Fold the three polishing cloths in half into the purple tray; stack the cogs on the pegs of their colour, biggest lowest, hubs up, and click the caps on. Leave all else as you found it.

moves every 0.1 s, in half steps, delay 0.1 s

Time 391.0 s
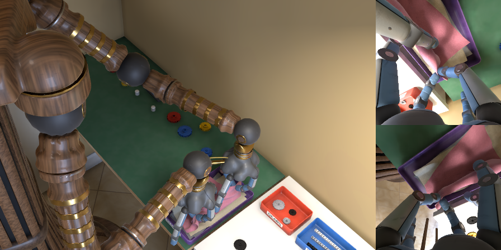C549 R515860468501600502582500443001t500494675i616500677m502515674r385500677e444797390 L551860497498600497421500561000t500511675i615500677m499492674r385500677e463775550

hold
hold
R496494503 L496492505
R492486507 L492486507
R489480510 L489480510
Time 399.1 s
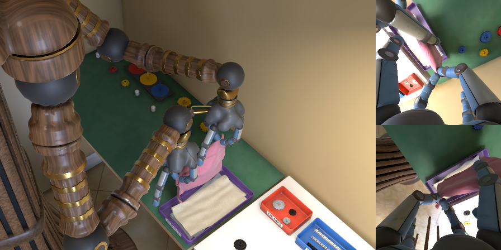C549 R501832486501600502582500443001t500494675i616500677m502515674r385500677e444778398 L536819514498600497420500561000t500511675i615500677m499492674r385500677e446763566

hold
hold
hold
hold
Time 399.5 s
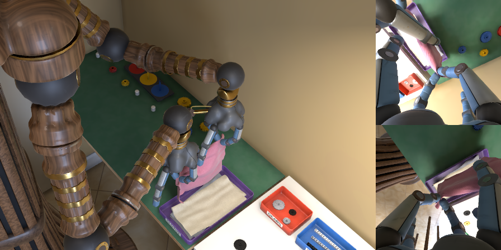C549 R501832486501600502582500443001t500494675i616500677m502515674r385500677e445777398 L536819514498600497420500561000t500511675i615500677m499492674r385500677e447763566

R492498498 L492498498
R487498496 L485498495
R481500493 L479498492
R477500489 L477498489
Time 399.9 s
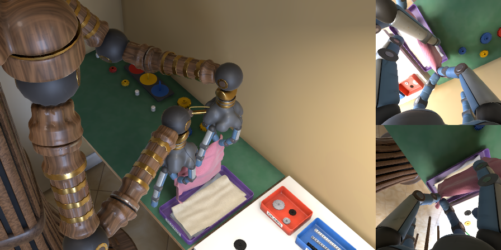C549 R499832485501600502582500443001t500494675i616500677m502515674r385500677e445777397 L534819513498600497420500561000t500511675i615500677m499492674r385500677e446764565

R474498490 L475498488
R476498491499502502500e502492483 L474500490
R477500491 L477500491
R481500493500500500500 L479500492
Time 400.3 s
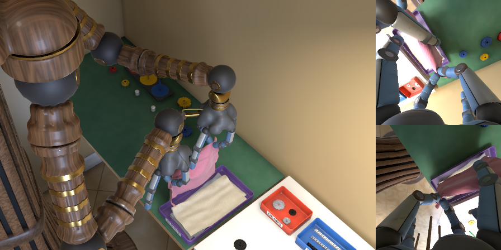C549 R494832483501600501582500443001t500494675i616500677m502515674r385500677e444775392 L529819511498600497420500561000t500511675i615500677m499492674r385500677e442766564

R486498493 L483500494
R488498497 L488498497
R492500498
hold
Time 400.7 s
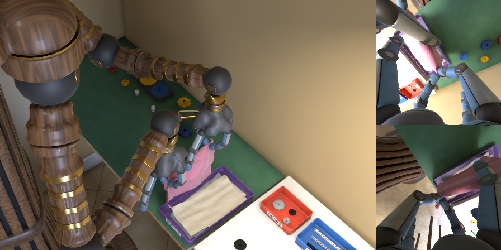C549 R492832482501600501582500443001t500494675i616500677m502515674r385500677e444774389 L526819509498600497420500561000t500511675i615500677m499492674r385500677e440768564

hold
hold
hold
hold
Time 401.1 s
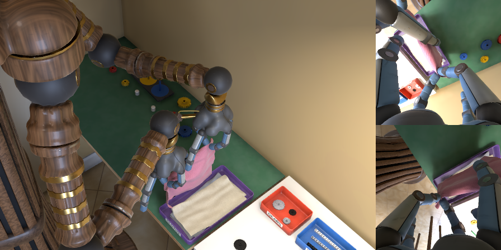C549 R491832481501600501582500443001t500494675i616500677m502515674r385500677e444774388 L526819509498600497420500561000t500511675i615500677m499492674r385500677e440767564

hold
hold
R497504501e502508505 L496504503e500504504
R497518501e502522505 L496518503e500518504
R499532502e502536505 L497534501e501534503
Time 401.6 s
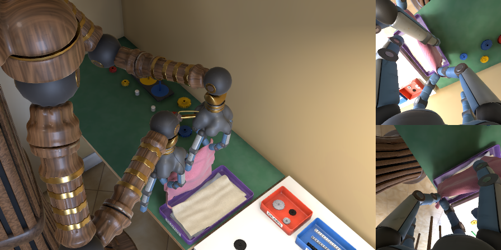C549 R491833481501600501582500443001t500494675i616500677m502515674r385500677e444774388 L526820509498600497420500561000t500511675i615500677m499492674r385500677e440768564

R499540502e500542504 L498542499e502540501
R497540501e501542503 L497538501e502540501
R497530501e501536503 L497528501e502534501
R497512501e501520503 Le502518501
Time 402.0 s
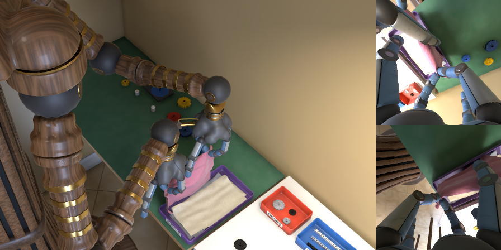C549 R492842482501600501582500443001t500494675i616500677m502515674r385500677e444783389 L526829509498600497420500561000t500511675i615500677m499492674r385500677e440776564

L497500501
hold
hold
R497500501
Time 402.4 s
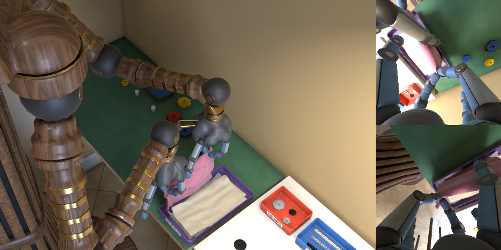C549 R492843482501600501582500443001t500494675i616500677m502515674r385500677e444785389 L526830509498600497420500561000t500511675i615500677m499492674r385500677e440779564

hold
hold
hold
hold
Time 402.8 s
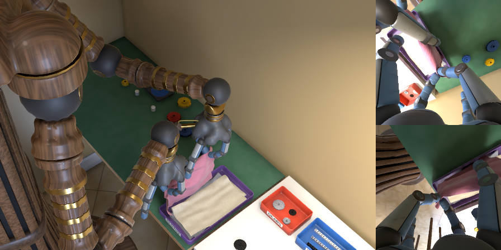C549 R492843482501600501582500443001t500494675i616500677m502515674r385500677e444785389 L526830509498600497420500561000t500511675i615500677m499492674r385500677e440779564

hold
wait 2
R499502502 L499502502
R501506503 L501506503501502498500
R505510504 L505510504
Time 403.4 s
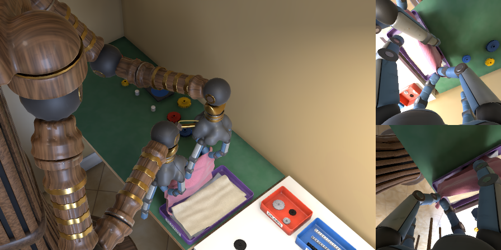C549 R492844482501600501582500443001t500494675i616500677m502515674r385500677e444785389 L527831509498600497421500561000t500511675i615500677m499492674r385500677e440778564

R507512503 L506514505
R510512503 L509512504498500499500
R512510503 L512510503
R512508503 L513510504
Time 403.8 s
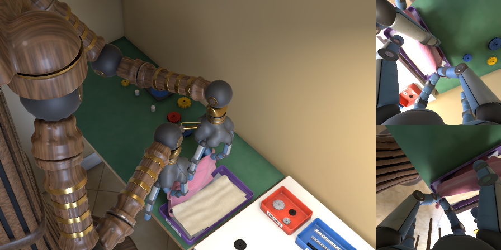C549 R494846482501600501582500443001t500494675i616500677m502515674r385500677e444786390 L529834510498600497421501561000t500511675i615500677m499492674r385500677e440778564

R513508502 L513510502
R513508502 L513510502
R513508502 L513508502
R512508503 L512508503
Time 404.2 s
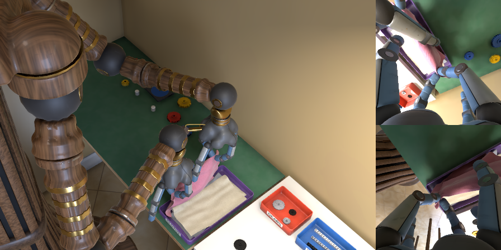C549 R498849483501600501582500443001t500494675i616500677m502515674r385500677e444786392 L533836511498600497421500561000t500511675i615500677m499492674r385500677e443777563

R512508503 L513508504
R513508502 L514508502
R513508500e508500506 L513508500
R512508499 L512508499
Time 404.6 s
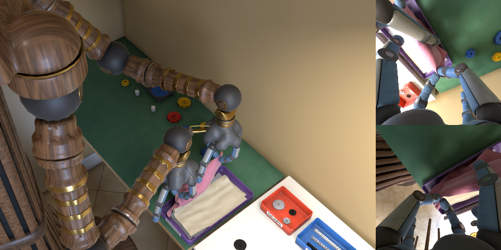C549 R501851483501600501582500443001t500494675i616500677m502515674r385500677e444787394 L536839511498600497421500561000t500511675i615500677m499492674r385500677e446775563

R512508499 L514508498501502498500
R512506499501502498500 L514508498
R511506501 L512508497
R511508501 L512508497498502499500
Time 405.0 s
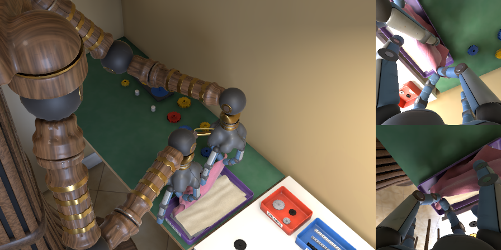C549 R504853482501600502582500442001t500494675i616500677m502515674r385500677e445787395 L540841510498600498422500562000t500511675i615500677m499492674r385500677e449773562

R510508498498502499500 L512506497
R510506498 L512506499500502500500
R510504498 L510506498
R507504499501502498500 L505504498
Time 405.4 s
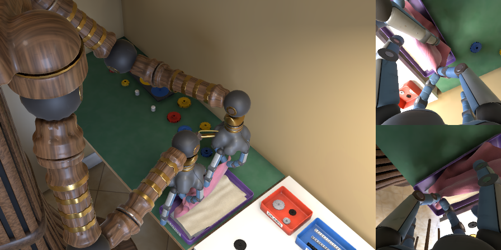C549 R507855482501600501581500441001t500494675i616500677m502515674r385500677e445788397 L543843509498600497423500563000t500511675i615500677m499492674r385500677e452771561

R503502499 L503502499
R498500499500500500500
hold
hold
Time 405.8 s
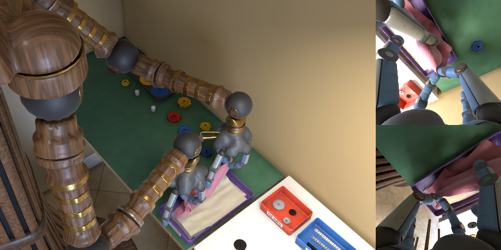C549 R508855482501600501581500441001t500494675i616500677m502515674r385500677e445788397 L544844509498600497423500563000t500511675i615500677m499492674r385500677e453770560

hold
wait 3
R495492502 L495490502
R492482503 L489482504
R488474503 L486474507
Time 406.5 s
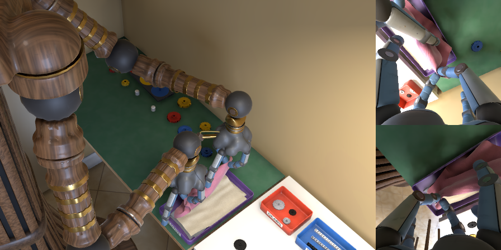C549 R508854482501600501581500441001t500494675i616500677m502515674r385500677e445788397 L544842509498600497423500563000t500511675i615500677m499492674r385500677e453770560

R485470504500498500500 L483468507500498500500
R483470503e507500499 L482466505
R483468503 L480466504
R482468505500498500500 L481466507e498500514
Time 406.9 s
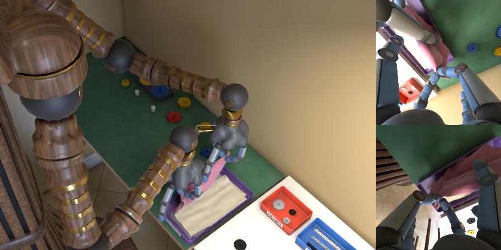C549 R505849483501600502581500442001t500494675i616500677m502515674r385500677e445788396 L541836510499600497422501563000t500511675i615500677m499492674r385500677e450772562

R481468507 L480468508499498502500e498498514
R482468509 L480468508
R480468508 L480468508
R480468508499498502500 L480468510
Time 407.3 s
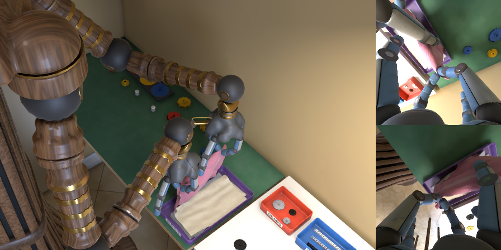C549 R501841484501600502582500442001t500494675i616500677m502515674r385500677e445788396 L537828512498600497421501562000t500511675i615500677m499492674r385500677e448773565

R480472508 L478470509502498501500
R479476512 L477476511
R475482515 L475482515
R473488520e506502510 L473488520
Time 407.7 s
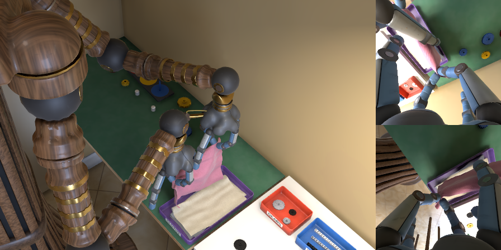C549 R497835486501600502582500443001t500494675i616500677m502515674r385500677e444788398 L532823514499600497421501561000t500511675i615500677m499492674r385500677e445774566

R471494524 L469494523
R471498524 L468500525
R471500524 L471500524
R471502524 L472502522
